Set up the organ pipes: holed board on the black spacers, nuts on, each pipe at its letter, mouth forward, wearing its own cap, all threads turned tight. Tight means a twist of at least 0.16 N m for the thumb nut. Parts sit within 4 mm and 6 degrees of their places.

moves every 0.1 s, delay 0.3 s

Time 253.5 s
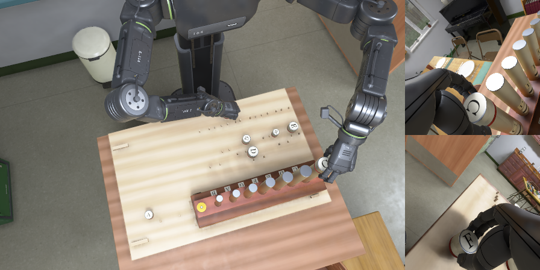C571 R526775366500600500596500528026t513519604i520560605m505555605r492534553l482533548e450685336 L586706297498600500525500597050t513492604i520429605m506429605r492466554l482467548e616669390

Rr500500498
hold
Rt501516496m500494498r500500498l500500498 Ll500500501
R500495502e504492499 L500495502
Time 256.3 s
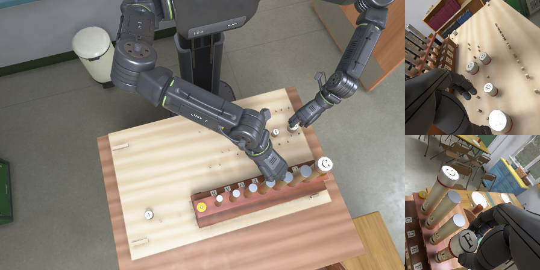C571 R548702292500600501577501436024t512520604i520559605m505554605r492536547l482535543e462649342 L588758352499600500583501555050t513492604i520429605m506429605r492466556l482467550e635689428

hold
hold
hold
hold
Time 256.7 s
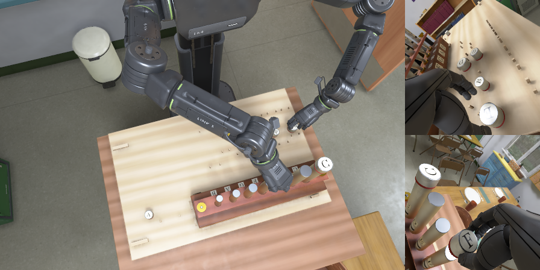C571 R549701287500600500573500431024t512520604i520559605m505553605r492536547l482535543e467651342 L589764353500600500586500551050t513492604i520429605m506429605r492466556l482467550e634691427

hold
R498499501 L498499500
L498499500
hold
L499499500
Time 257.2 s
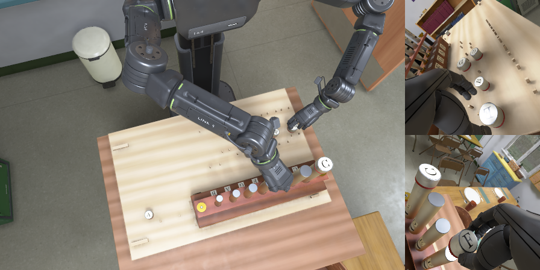C571 R550701287500600500573500431024t512520604i520559605m505553605r492536547l482535543e467651342 L589764353500600500586500551050t513492604i520429605m506429605r492466556l482467550e634691427

Rt502520494i499486496
hold
hold
R496506499500500497500t504529489i497481494m500488495 L498507500
R494512498501500495500t504532488i497480493m500487494 L497514500
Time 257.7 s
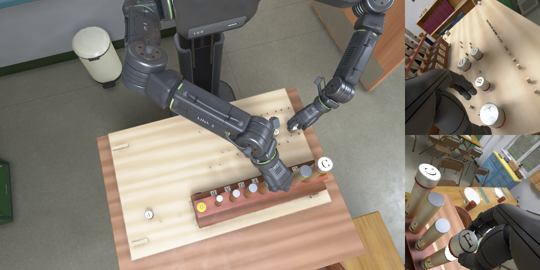C571 R549701287500600500573500431024t512520604i520559605m505553605r492536547l482535543e467651342 L589764352500600500586500551050t513492604i520429605m506429605r492466556l482467550e634692426

R493516497501500495500t505534486i497478492m500484493e493509496 L496521500
R494516498501500496500 L497524500
R496514499t505527487i497483494m499490496 L498523501
R498512501t503516492i498492498m498491497l499500500 L499518501
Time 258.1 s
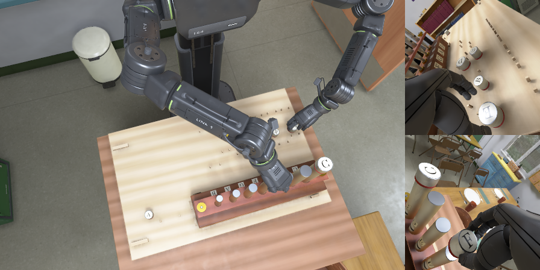C571 R549703287502600500573499431023t511520604i520558605m505553605r492536547l482535543e466652341 L589766352500600500586500551050t513492604i520429605m506429605r492466556l482467550e634692425

R499510501t499487506i501508504m499504504r500498509l500498507 L499511501
R498507501t499491506i501503503m500502504 L499505501
R498503501t499493505i501500502m502502504
Rt499501502i500497501m501498502
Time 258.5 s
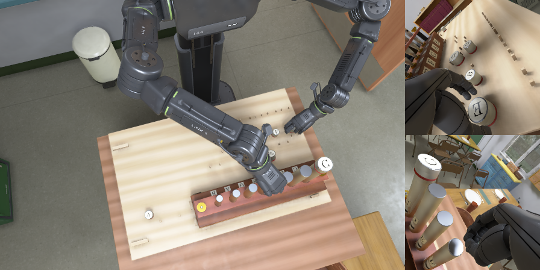C571 R548708286506600501573497431000t514541599i519545602m505542601r492536547l482535543e464654340 L588774352500600500586500551050t513492604i520429605m506429605r492466556l482467550e633696423

Rt500504500i500495500m500498500
Rt500504500i500494500
Rt501512495i499493497m499493496r500500499
Rt503524488i497488494m499488493r500500497l500500498
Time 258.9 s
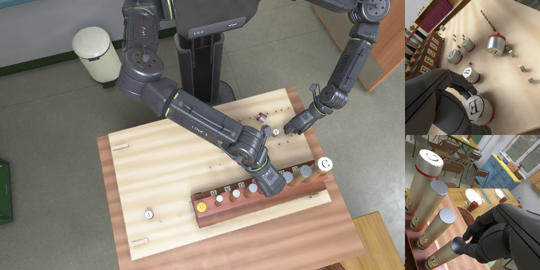C571 R548710286506600501573497431000t513533604i520548606m505543606r492534555l482533550e464655340 L588775352500600500586500551050t513492604i520429605m506429605r492466556l482467550e632697423

Rt504529484i496487493m499485491l501500498
Rt502518491i497491496m500491495
Rt501507497i497496498m500497498r500500498l501501498
Rt499492503i499503501m501506503r500500498
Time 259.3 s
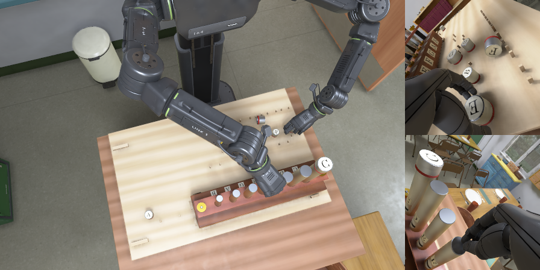C571 R548710286506600501573497431000t513539603i520543605m504541605r492534554l482533549e464655340 L588775352500600500586500551050t513492604i520429605m506429605r492466556l482467550e632697423

Rm501506503 Lt500498500i500502500m500502500
R498497501t499488503i501505502m500510504 Lt500494500i500505500m500505500
R498494501t498477504i502514503m501518505r500500502l500500501 L498499501
R498492501t498469503i503519502m500526505r500499502l500499502 Lt500495500i500505500m500505500
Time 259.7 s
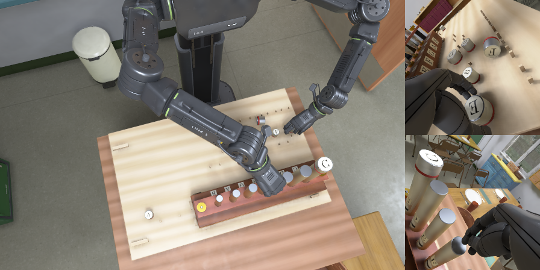C571 R548710286506600501573497431000t513547600i520542604m504534601r492534552l483534547e464655340 L588775352500600500586500551050t513492604i520429605m506429605r492466556l482467550e632697423

R498491502t497468503i501520501m500530505r500499503l500499503 Lt500496500i500505500m500505500
R499491502t498482500m500518501r500500502 Lt500496500i500505500m500505500
R499493501t500493500i499506499 Lt500496500i500505500m500505500
R498495501i499502499r500501501l500500501 Lt500496500i500505500m500505500
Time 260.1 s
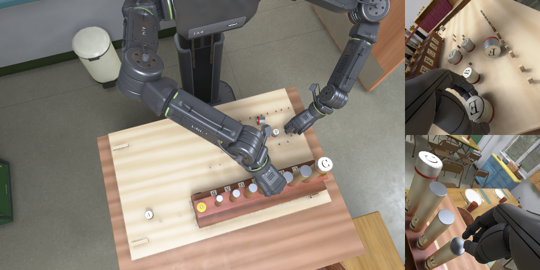C571 R548708286506600501572497431008t513530603i522554607m505548604r492534553l482533547e464655340 L588775352500600500586500551040t513487604i520434605m506434605r492466556l482467550e632697423

R498498501 Lt500499500i500501500m500501500
Rt501500501i499500500 Lt501489498i500505499m500504498r500500499l500500499
Ri499500499m501500500 Lt502480495i499508498m499507497r500500497l500500498
Lt502477493i499511497m499510496l501500498
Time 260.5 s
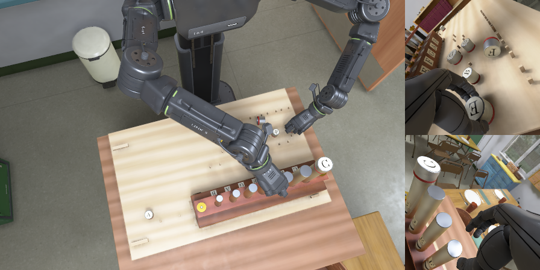C571 R548706286506600501572497431040t511513603i521565606m505565605r492533555l482533549e464654340 L588775352500600500586500551033t513484605i520439606m506439605r492466556l482467550e632697423

Lt502479494l501500498
Lt501478494i498513497m500511497r500500498l501499498
Lr500500498
R498498505 L499496501r500500498l500500498
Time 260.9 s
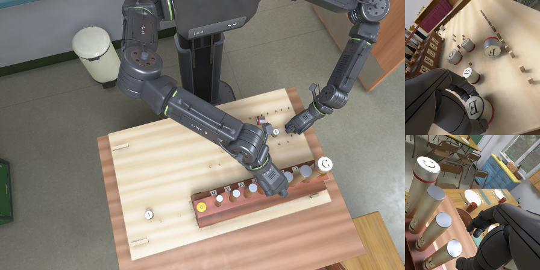C571 R548706286506600501572497431040t512513604i520565605m505566605r492534555l482533550e464654340 L588775352500600500586500551030t513482604i520440605m505440605r492466553l482467548e632697423

R497497513 L499488501
R496496526 L497477501499498500500t502478494i499512497r500500498l500500498
R494497542500500501500e487475510 L493465500500495500500
R493501555 L486455498500492500500
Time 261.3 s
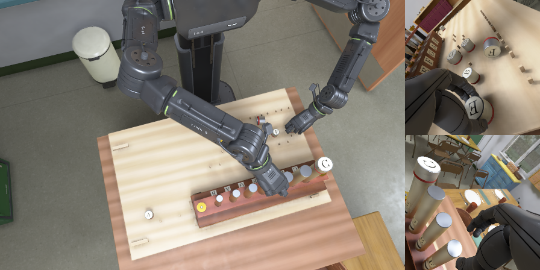C571 R548706286506600501572497431040t512513604i520565605m506566605r492534555l482533550e464654340 L588775352500600500586500551029t512482604i520440605m505440605r492466551l483466546e632696423

R491510561500501502500 L480447493500489500500r500499498l500499498
R489519563 L476442487500487500500
R488528561500501502500e492488507 L474440481500486500500
R488534557 L474441475500485500500
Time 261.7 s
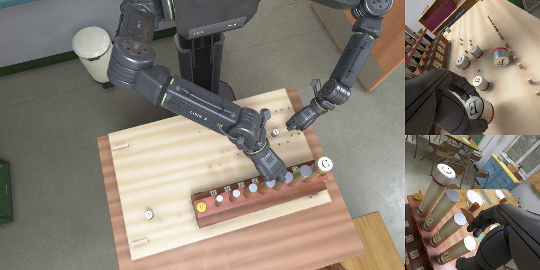C571 R547705297505600501573497431040t512513604i520565605m506566605r492534555l482533550e460646343 L587765352500600500583500555029t512482604i520440605m505440605r492466549l482466544e634692426

R488539554 L474443470500485500500r500499499e494480473
R488544550501501501500e500505497 L475444467500485500500e491479467
R489549545e508520489 L477445463500485500500e488478464
R491553539500501502500 L478447461500485500500e484477461
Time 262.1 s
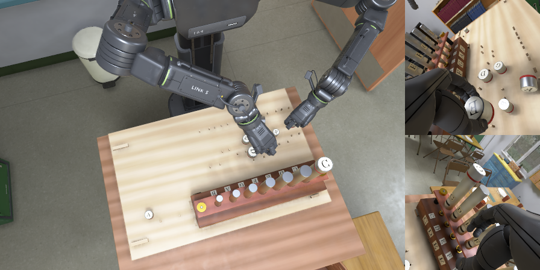C571 R543714317503600500572498430040t512513604i520565605m506566605r492534555l482533550e456640347 L579746346500600500574500568029t512482604i520440605m505440605r492465548l482465543e634687423

R493557530 L479450458500485500500
R495555522 L480452455499485500500
R496546513 L482454452499485500500
R497533508 L483456450499485500500
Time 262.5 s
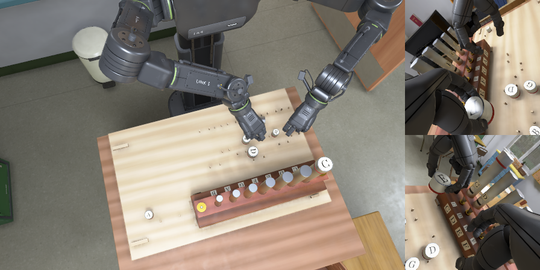C571 R540730333501600500571499430040t512513604i520565605m506566605r492534555l482533550e458645344 L572727334500600500561499579029t512482604i520440605m505440605r492465547l482465543e630679411

R498518504 L484458448499485500500
L486461446499485500500
L488466444499486500500e457481460
L490473447499487500500
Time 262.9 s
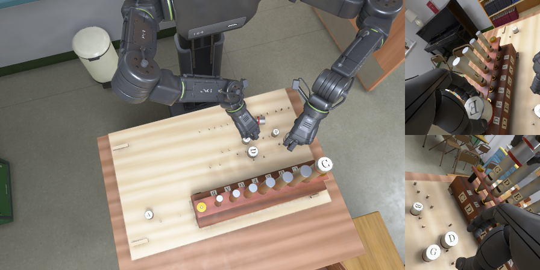C571 R539746338501600500571500429040t512513604i520565605m506566605r492534555l482533550e462658339 L566712317500600501546499589029t512482604i520440605m505440605r492465547l482465543e622672397

L492484457499489499500
L495494470499492499500
L498499484
R500499502500500501500
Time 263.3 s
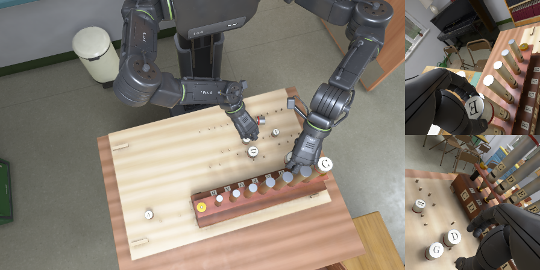C571 R538748338501600500571500429040t512513604i520565605m506566605r492534555l482533550e462660338 L562700298500600501531499595029t512482604i520440605m505440605r492465547l482465543e609665384

hold
hold
L500500502499500500500
hold
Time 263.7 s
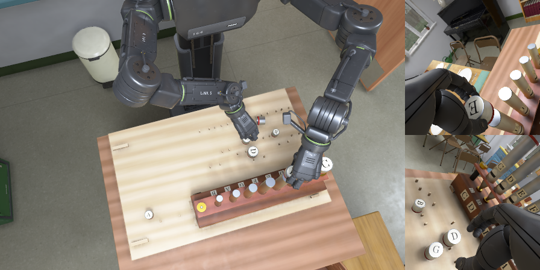C571 R538748338500600500571500429040t512513604i520565605m506566605r492534555l482533550e462660338 L561699290500600501524499597029t512482604i520440605m505440605r492465547l482465543e602664379

hold
L499506501
L499513501500500501500t504469488i497517494m500515494r499499500
L500517501t504467487i497519494m500516494
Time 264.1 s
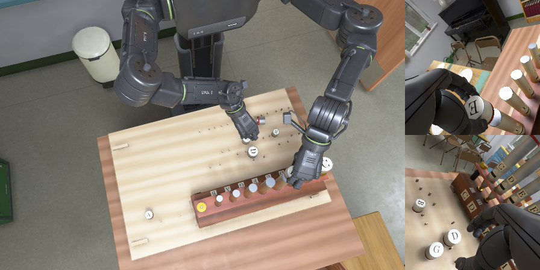C571 R538748338500600500571500429040t512513604i520565605m506566605r492534555l482533550e462660338 L561699290500600500524500597029t512482604i520440605m505440605r492465547l482465543e602665379

L500517501t504465486i497520494m500518493
L500515502500500501500
L499512502
L499510502
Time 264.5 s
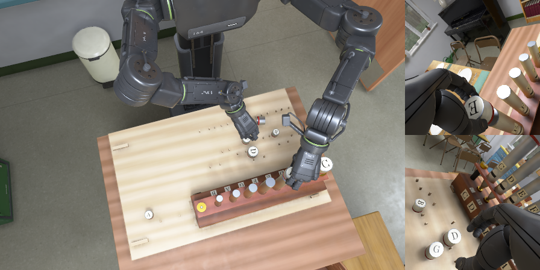C571 R538748338500600500571500429040t512513604i520565605m506566605r492534555l482533550e462660338 L561702290499600500524500597029t513482604i520440605m505441605r491464547l482465543e603666379

L499510501
L499510501
L499511502
L499512502
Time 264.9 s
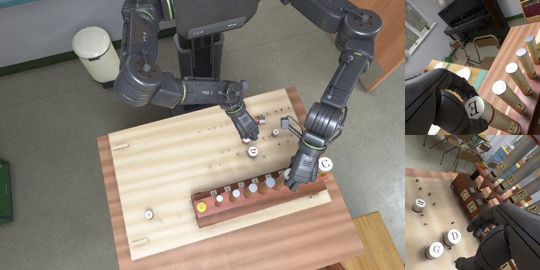C571 R538748338500600500571500429040t512513604i520565605m506566605r492534555l482533550e462660338 L561707290499600500524501597029t513482604i519441605m505441605r491464547l482465543e603669379

L500513501
L500514500
L500515500
L500514501
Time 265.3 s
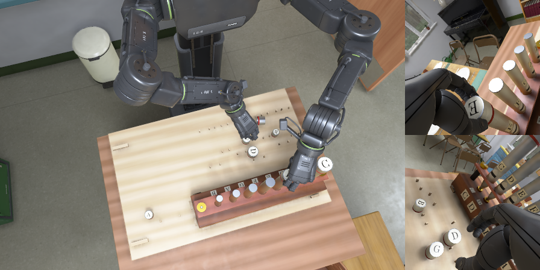C571 R538748338500600500571500429040t512513604i520565605m506566605r492534555l482533550e462660338 L561709290498600499524501597029t513482604i519441605m505441605r491464547l482465543e604670379

L500513502e499504498
Le499501499
hold
hold
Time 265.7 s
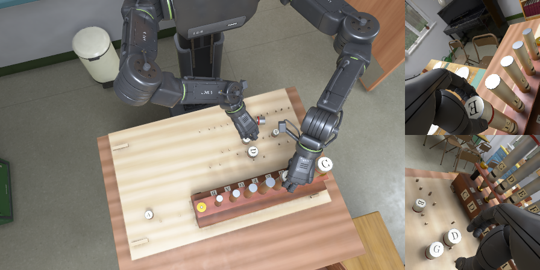C571 R538748338500600500571500429040t512513604i520565605m506566605r492534555l482533550e462660338 L561713290498600499524501597029t513482604i519441605m505441605r491464547l482465543e604672379

L500508500
hold
hold
L500504500t502481495i499510497m500509497
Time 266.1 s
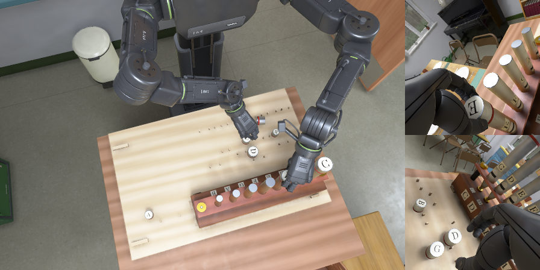C571 R538748339500600500571500429040t512513604i520565605m506566605r492534555l482533550e462660338 L561714291498600499524501597029t513482604i519441605m505441605r491464547l482465543e604672379

L500501500t500499500i500501500m500501500
L499500500t500501500i500499500m500499500
Lt500501500i500498500m500498500
Lt500501500i500498500m500498500
Lt500501500i500497500m500497500
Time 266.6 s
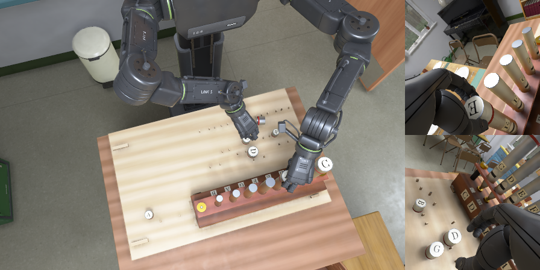C571 R538748338500600500571500429040t512513604i520565605m506566605r492534555l482533550e462660338 L561714290498600499524501597030t513484604i520441605m505441605r491464547l482465543e604672379

Lt500507499i500492500m500492500r500502502l500500502
Lt500505500i500494500r500502503l500501503
Lt500503500m500496500r500502506l501502505
Ll500501503
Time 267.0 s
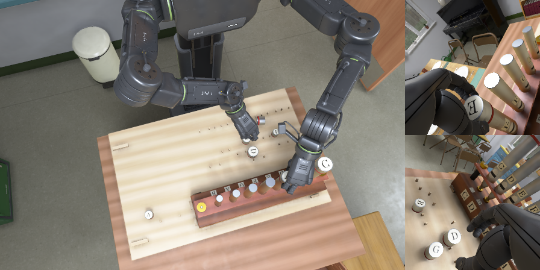C571 R538748338500600500571500429040t512513604i520565605m506566605r492534555l482533550e462660338 L561714290499600500524500597035t512486605i520438605m505438605r491464547l482465543e604672379

L500500501t500499500l500500503
Lr500500502l500500502
hold
L500499502r500500502
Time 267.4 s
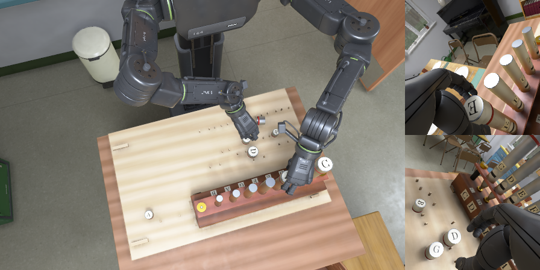C571 R538748338500600500571500429040t512513604i520565605m506566605r492534555l482533550e462660338 L561714290499600500524501597046t512490604i520432605m505432605r491466552l482467547e604672379

Ll501500501
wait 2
R507501503e509501500 L499490502
R517503505 L500479504
R532507509e525520497 L506471514500499502500
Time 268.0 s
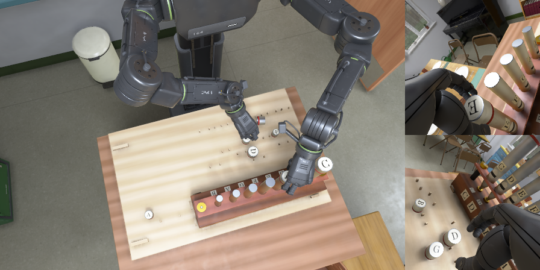C571 R538748338500600500571500429040t512513604i520565605m506566605r492534555l482533550e462660338 L561714290499600500524501597045t512490604i520432605m505432605r491466555l482467550e604672379

R544510512500499499500e530538496 L513469527501498505500
R553514515e534552497 L521478543502497508500
R556517515e539547502 L527488556502496509500
R553523515499499500500 L530502563502496510500
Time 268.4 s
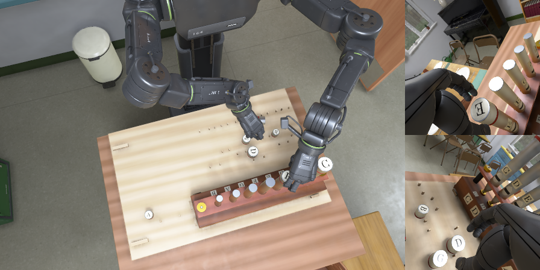C571 R545749340500600500571500430040t512513604i520565605m506566605r492534555l482533550e467661338 L562707292498600500523501597045t512490604i520432605m505432605r491466555l482467550e605669380

R547528513e541540511 L530511565503496510500e533510537
R534528510e527541510 L529520564503496510500e540516560
R520525506e514539507 L528526563503496511500
R507516503e502527503 L526532561503496511500
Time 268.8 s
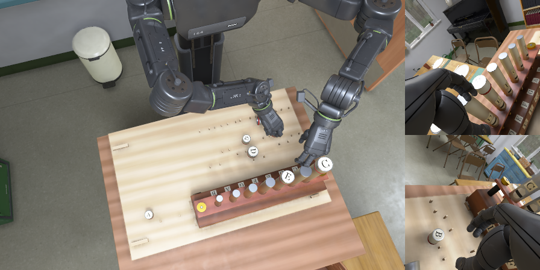C571 R563756344499600500572501430040t512513604i520565605m506566605r492534555l482533550e480676338 L570704310487599500519502598045t512490604i520432605m505432605r491466555l482467550e619669394

L525535559503496511500
R499502501500500499500 L524539556503496510500
L524543554503496510500
L524546552503496510500
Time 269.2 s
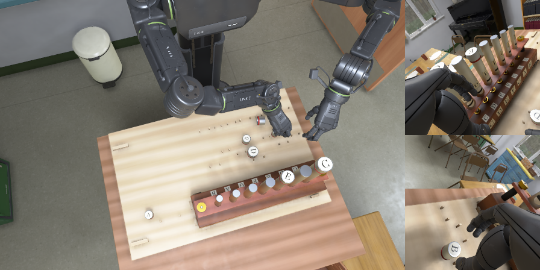C571 R571764346499600500572500431040t512513604i520565605m506566605r492534555l482533550e487688341 L580713330475597502514502599045t512490604i520432605m505432605r491466555l482467550e631674415

L522549550503496510500
L520551546503496510500
L518551541503496510500
L514545531502497508500
